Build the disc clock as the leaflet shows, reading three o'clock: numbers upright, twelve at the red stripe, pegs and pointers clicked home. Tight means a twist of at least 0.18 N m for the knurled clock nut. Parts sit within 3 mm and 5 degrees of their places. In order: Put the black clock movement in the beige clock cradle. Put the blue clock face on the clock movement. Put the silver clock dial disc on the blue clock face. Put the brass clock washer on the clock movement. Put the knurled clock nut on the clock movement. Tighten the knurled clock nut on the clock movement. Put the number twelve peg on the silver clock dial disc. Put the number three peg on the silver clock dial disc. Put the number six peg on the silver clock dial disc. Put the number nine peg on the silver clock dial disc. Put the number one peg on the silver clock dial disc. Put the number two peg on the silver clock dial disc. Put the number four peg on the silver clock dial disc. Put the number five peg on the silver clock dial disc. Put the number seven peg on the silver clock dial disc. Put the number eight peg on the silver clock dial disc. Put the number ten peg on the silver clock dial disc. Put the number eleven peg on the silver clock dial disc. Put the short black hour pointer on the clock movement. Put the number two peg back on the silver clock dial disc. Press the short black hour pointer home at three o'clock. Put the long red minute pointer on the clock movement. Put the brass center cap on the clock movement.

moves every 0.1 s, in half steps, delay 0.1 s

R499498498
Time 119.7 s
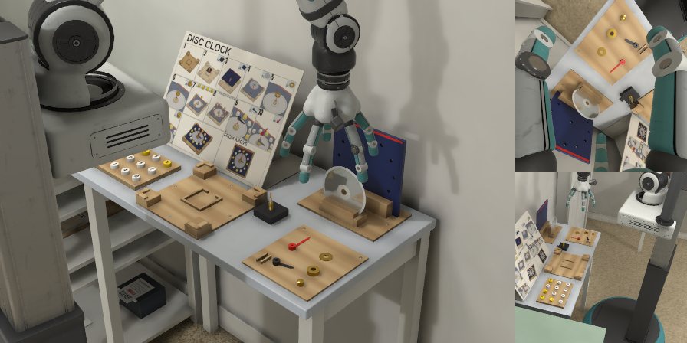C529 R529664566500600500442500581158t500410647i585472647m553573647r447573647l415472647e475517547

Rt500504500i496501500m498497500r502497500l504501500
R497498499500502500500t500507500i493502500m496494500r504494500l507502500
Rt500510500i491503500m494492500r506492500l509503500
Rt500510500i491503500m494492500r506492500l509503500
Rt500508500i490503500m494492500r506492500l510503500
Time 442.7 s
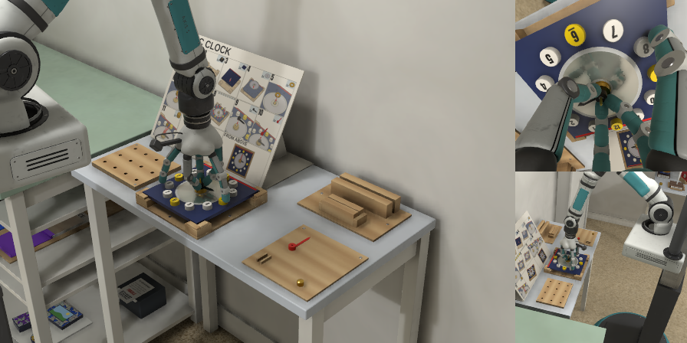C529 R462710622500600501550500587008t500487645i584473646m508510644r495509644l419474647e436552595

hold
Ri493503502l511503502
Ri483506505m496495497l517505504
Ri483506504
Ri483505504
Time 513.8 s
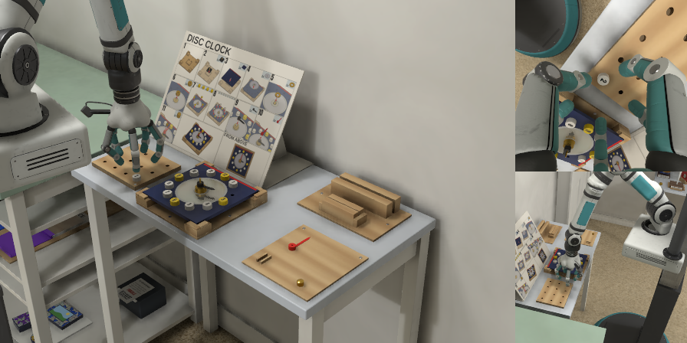C529 R420705644500600500584500554084t500442649i543486647m527537647r472537647l456486647e408548608

R500508500t500500498i489504500m493491500r507491500l511504500
R500508500t500508500i489504500m493490500r507491500l511504500
R499508498t500510500i489504500m493490500r507491500l511504500
R501508497t500511500i489504500m493490500r507490500l511504500
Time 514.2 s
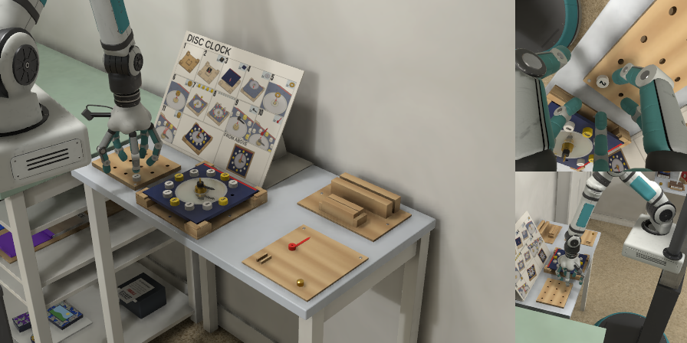C529 R420707644500600500584500554072t500434647i531490647m519526647r480527647l469490647e409549610

R502508499t500511499i494502499m497495499r503495499l506502499
R500508500t500511499i495501499m497496499r503495499l505502499
R500508500t500511500r502497500
R499508498t500511500
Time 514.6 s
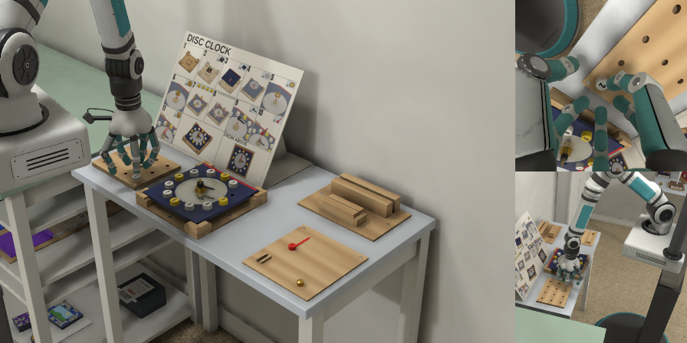C529 R421709644500600500584500554050t500448646i523493647m514519646r485519646l477493647e409551611

R499508498t500511500l501500500
R499508498t500511500
R499506498t500511500
Rt500511500
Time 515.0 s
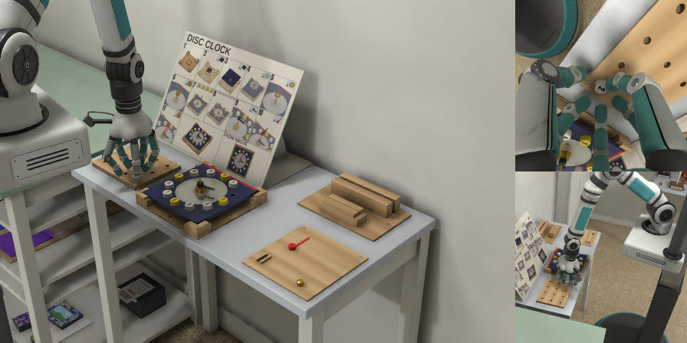C529 R421712644500600500584500554039t500462646i521493646m513518646r487518647l479493646e410553612

R499500498t500511500
Rt500508500r501500500
Rt500505498i491503496m494492497r506492496l509503496
R501500497t500501500i499500500m500500501r501500500l501500500
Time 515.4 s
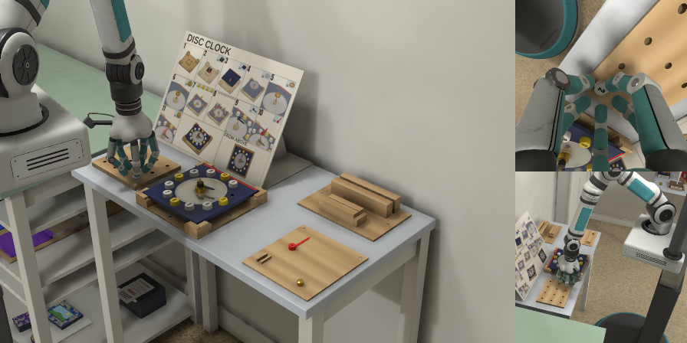C529 R421712644500600500584500554030t500475646i521493646m513518646r487517647l479493646e410553612

R501510497t500503501m500501501
R499520498t500504499i496501498m497497498r502497498l504501498
R499522498t500512494i484505491m490486491r509487491l516505491
R499518498t500501500i501500501m501501501r499501501l499500501
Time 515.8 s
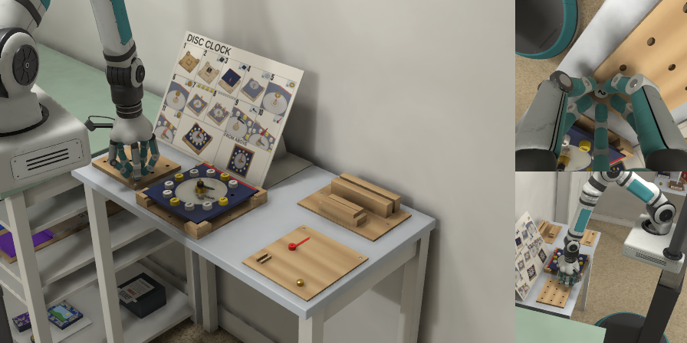C529 R421715645500600500584500554021t500479646i516494644m510514645r490514645l484495644e410556614

R499510498i507498504r495506504l493498504
R499506496i509497505m506509505r494509505l491497505
Ri507498503m503505502r497505502l493497503
Rl496499502
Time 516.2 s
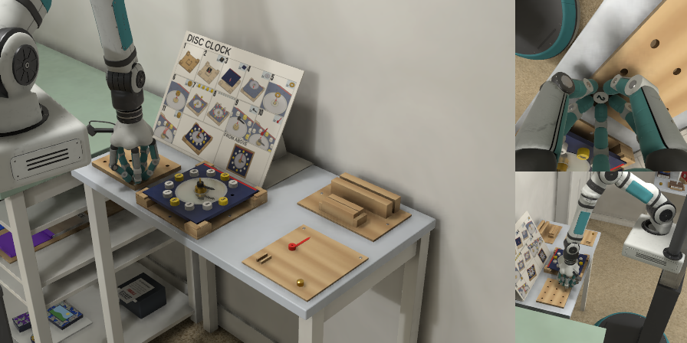C529 R421717645500600500584500554025t500479646i519494646m512516646r488516646l481494646e411557615

Rt500501500i500500501m499499500r501499500l501500500
R499502496t500505500i495502500m497496500r503496500l505502500
R499504496
R501506496t500504500i495502500m497496500r503496500l505502500
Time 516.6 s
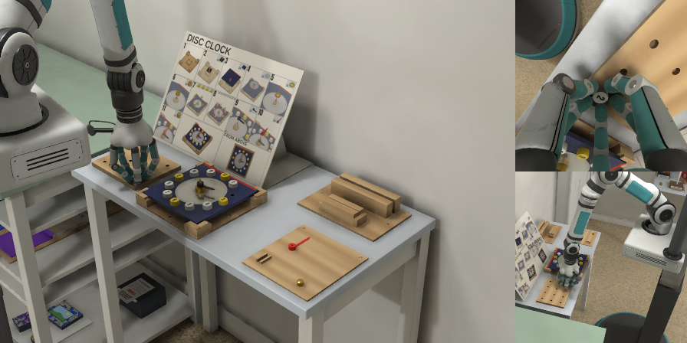C529 R421717645500600500584500554020t500482646i517495647m510515647r490515647l483495647e411557615

Rt500503500i495501500m497496500r503496500l501500500
Rt500504498i494502497m496495497r503495497l506502497
Rt500509495i488504493m493490493r507490493l512505493
Rt500512492i484506489m490487489r510487489l517506489
R501504496500502500500t500511493i485505490m491488490r509487490
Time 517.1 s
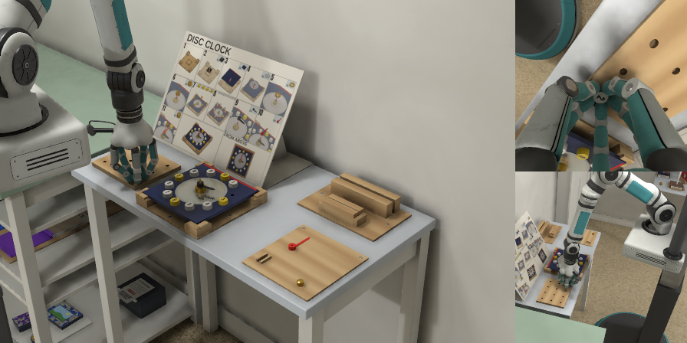C529 R421717645500600500584500554016t500484646i515495646m509512646r491513646l484495646e411557615

R499500498500512500500i486505491m491488491l516505491
R499494498500522500500t500510495r508487492
R499494498502528499500
R501492496502526499500
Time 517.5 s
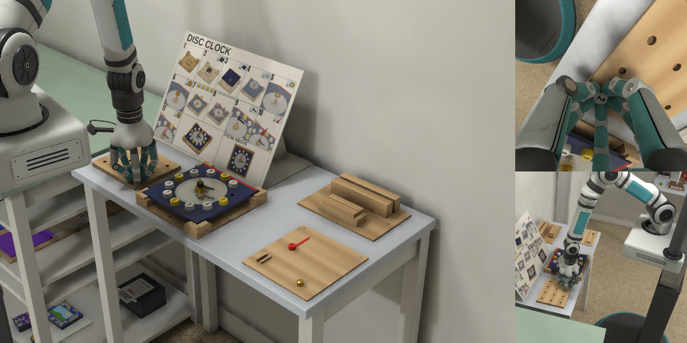C529 R421717645500600500590500544015t500484646i515495646m509512645r491513646l484495646e411557615

R501480496500516500500
R503464497
R514440491
R532424482
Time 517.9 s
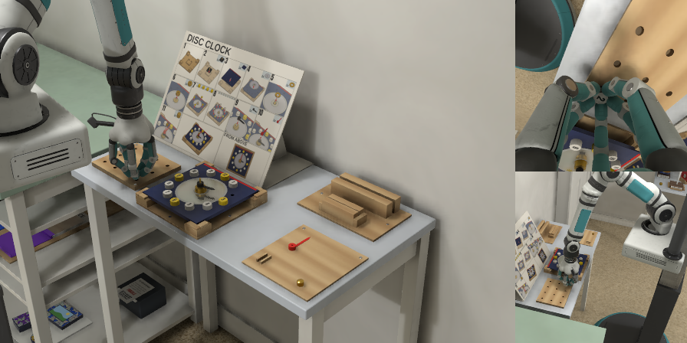C529 R421712644500600500594500535015t500484646i515495646m509512645r491513646l484495646e410551610

R563438467
R590462453
R605482448
R608492447
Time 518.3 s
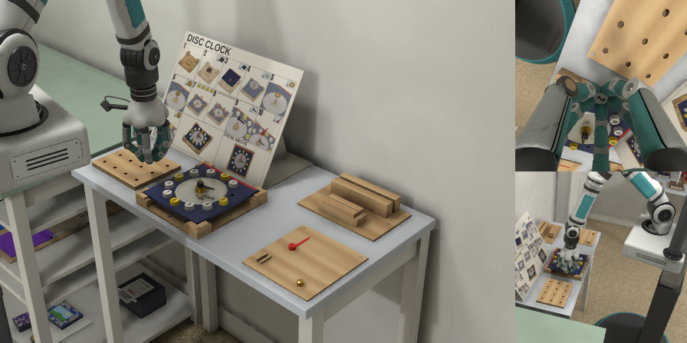C529 R437700637500600500594500535015t500484646i515495646m509512645r491513646l484495646e419544600

R608496447t500511494i486504492m492489492l516504490
R606496446
R606496446
R604500446
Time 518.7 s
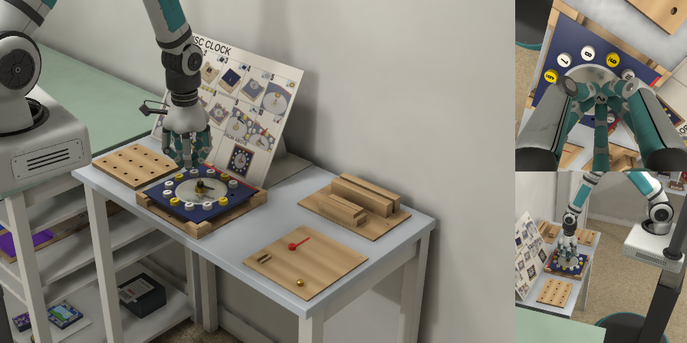C529 R460699626499600500594500535015t500484646i515495646m509512645r491513646l485495646e432545591

R594520454
R574542463
R541548479
R514540491
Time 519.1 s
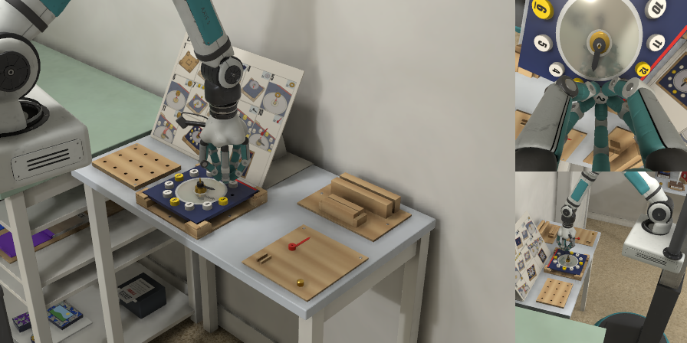C529 R479706617499600500594501535015t500484646i515495646m509512645r491513646l485495646e443553588

R499522496
R497506499
hold
hold
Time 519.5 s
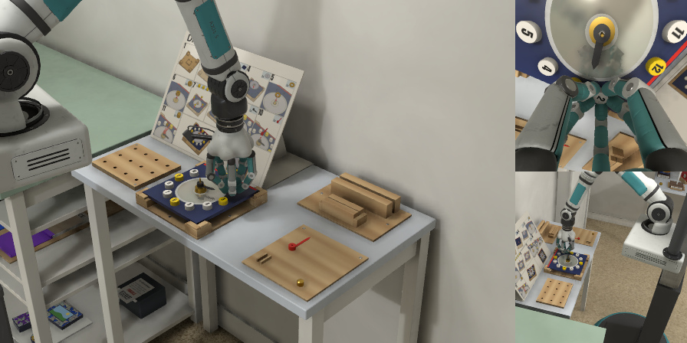C529 R480710617500600500594500535015t500484646i515495646m509512645r491513646l485495646e444555589

R499502498500498500500
R500506500500496500500
R500508500
R499508498
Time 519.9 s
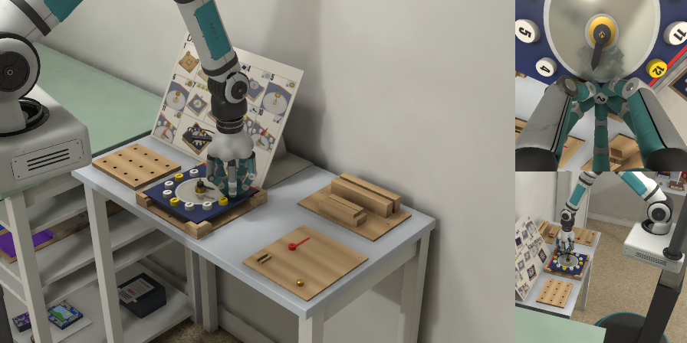C529 R480711617500600500593500537015t500484646i515495646m509512645r491513646l485495646e445556590

R499510498
R499512498
R499510498
hold
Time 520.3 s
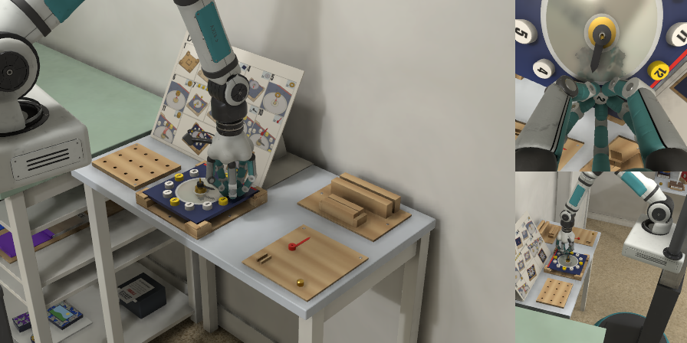C529 R480712617500600500593500537015t500484646i515495646m509512645r491513646l485495646e445557590

hold
R499512498
R499514498
Rt500510495i485505491m491488491r509487491l515505491
hold
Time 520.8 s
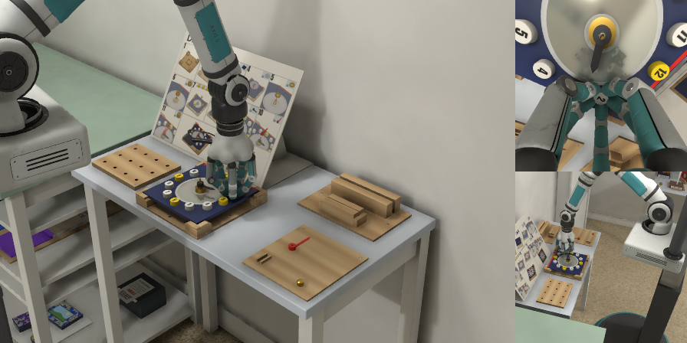C529 R480712617500600500593500537015t500484645i515496646m509513645r491513646l485495646e445558590

hold
R499506498t500505498i492502496m495493496r505493496l508502496
R499500498t500499500i500500501m500499500r500499500l501500500
R499498498i501500500m500501500r500501500l499500500
R499498496502498499500m500501500
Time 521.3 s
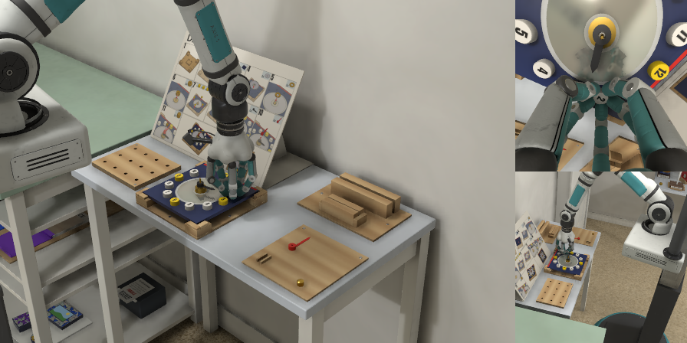C529 R480712617500600500593501537017t500483646i515495646m509513646r490514647l483495646e445557590

R499492496502486499500t500500499i501500499m500501499r500501499l500500499
R499484498500470500500t500499499m501501499r499501499l499500499
R499476498500450500500t500497499i502499499m502501499r499502499l498499499
R499472498500432500500t500497500i503498500m502502500r498502500l497499500
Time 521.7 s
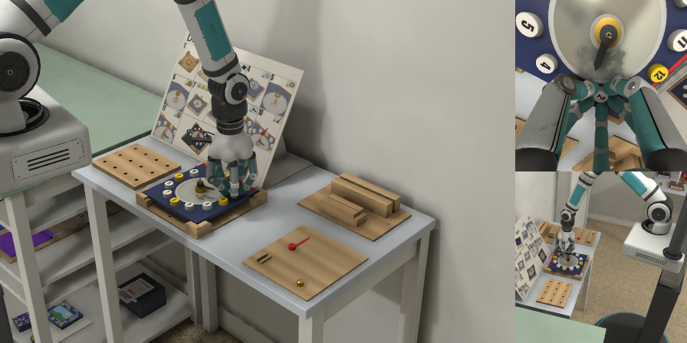C529 R480710617500600500586500552020t500482645i516495645m510515645r490515646l483495645e444555589

R495472498500418500500t500498501i504498501m502502501r498502501l497499501
R493474498502412499500t500498501m502502501l498499501
R489478500502410499500t500499501
R485482501500408500500t500499501
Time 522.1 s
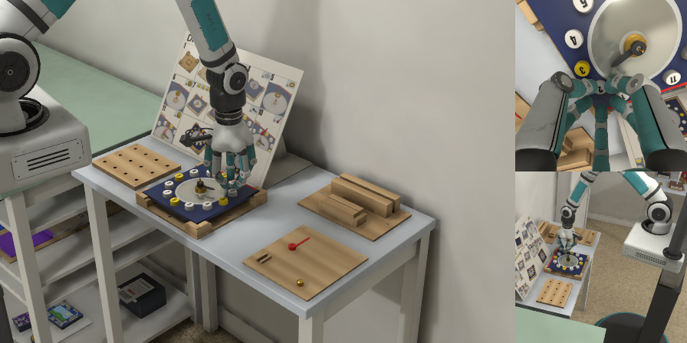C529 R479704617500600501540499592026t500479646i520493646m512517646r488517646l480494646e441551587

R482488502500408500500
R480490505500408500500r499501500
R479494505499408498500
R478496504499408498500
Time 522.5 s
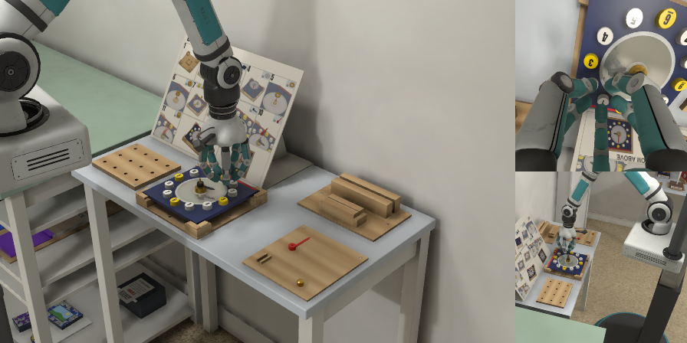C529 R475702618500600500472500596027t500478646i520493646m513517646r488517646l480494646e438548588

R477498502500408500500
R476498504500410500500
R476498504500410500500
R474496505500408500500
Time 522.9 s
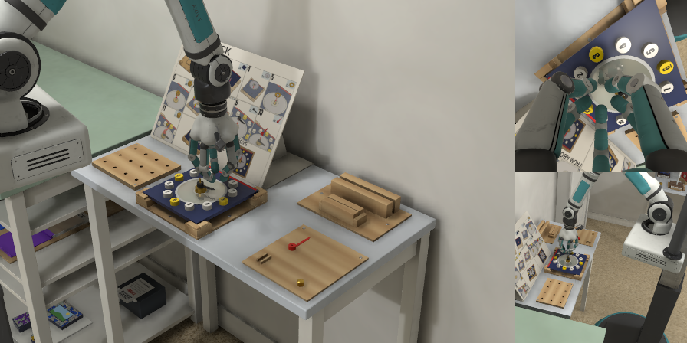C529 R470702619500600500417500556027t500478646i520493646m513517646r487518646l480494646e436547590

R470498506500408500500
R468502505500414500500
R472518504501442502500
R478532504501472502500
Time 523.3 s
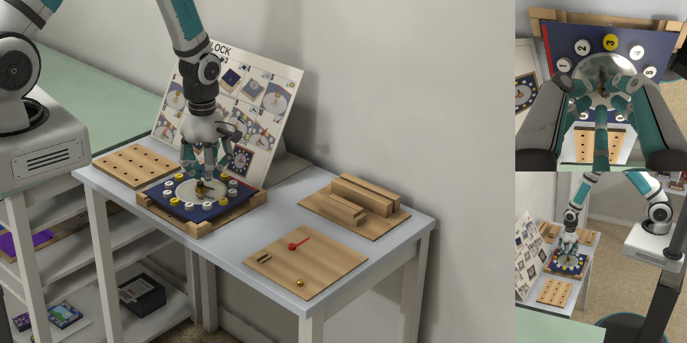C529 R463702621500600500400500495027t500478646i520493646m513517646r487518646l480494646e434547592

R487532500502490499500
R496524499
R499512498
hold
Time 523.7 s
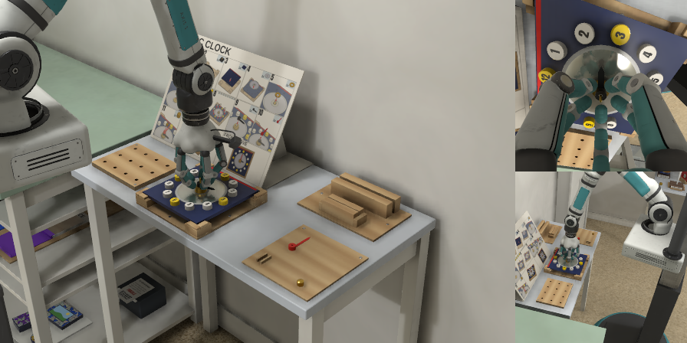C529 R461709622500600500401500487027t500478646i520493646m513517646r487518646l480494646e435551595

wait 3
Rt500503500i498501500m498498500r502498500l502500500
Rt500507500i494502500m496496500r504495500l506501500
Rt500510500i491503500m495493500r506492500l509503500
Rt500505500i496501500r503496500l507502500
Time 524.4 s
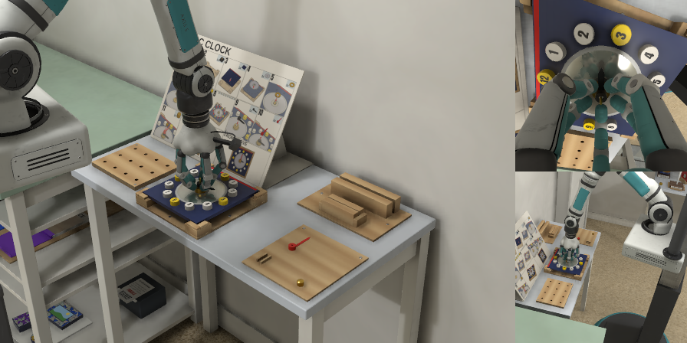C529 R461709622500600501401500487020t500483647i517494647m511515646r489515647l483494646e435551595

Rt500505500i495502500r503495500
Rt500502499i499500499m499499499r501498499l501500499
Rt500506497i492502496m496494496r505493496l507502496
R499498496498502501500t500511494i486504492m492489492r509488491l513504492
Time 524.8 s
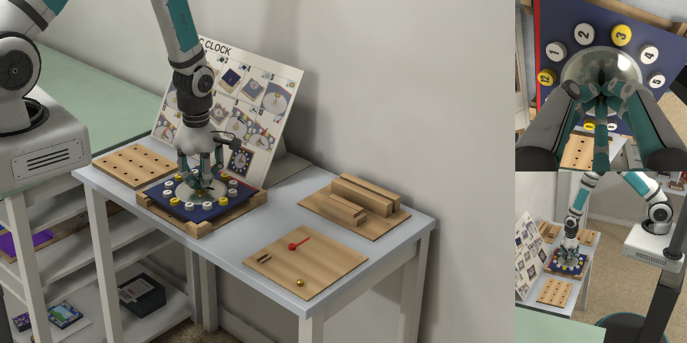C529 R461709622500600501401500487012t500486647i514495647m508511646r492512647l487496646e435551595

R499498496498516501500t500514492i483506490m490486490r511485489l517506490
R499498498500532500500t500513492i484506490l516505490
R499498498500538500500r510486489
R499498496500536500500
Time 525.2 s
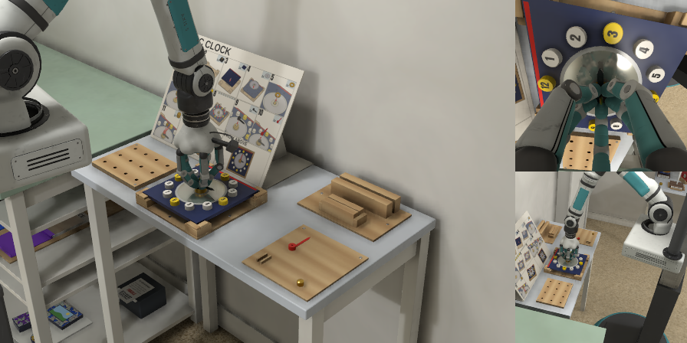C529 R461709622500600500400500507010t500487646i512496646m508510646r492511646l488497646e435551595

R499498496500522500500
hold
hold
R499498498502504499500
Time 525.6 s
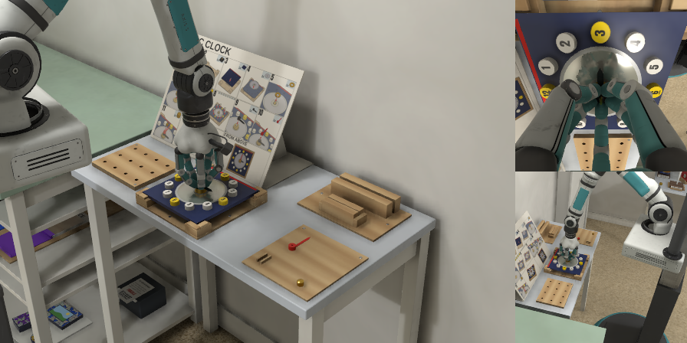C529 R461709622500600500401500516010t500487646i512496646m508510646r493511646l488497646e435551595

R499500498502506499500
R499504498500504500500
R499506498m491488491r509486490l516503491
hold
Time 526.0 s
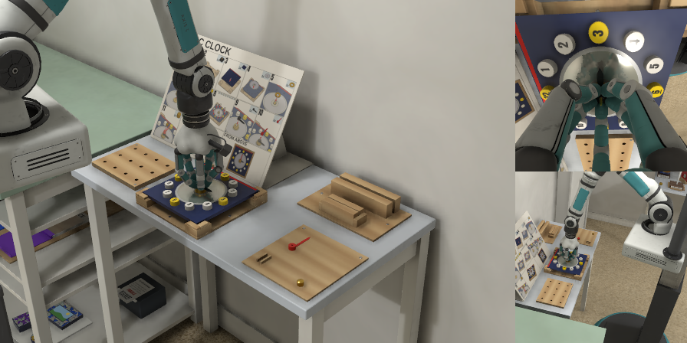C529 R461709622500600500402500520010t500487646i512496646m508510646r493511646l488496646e435552595

hold
R499510496
R499516496
Rm490487490r510486490l516505490
R499516496
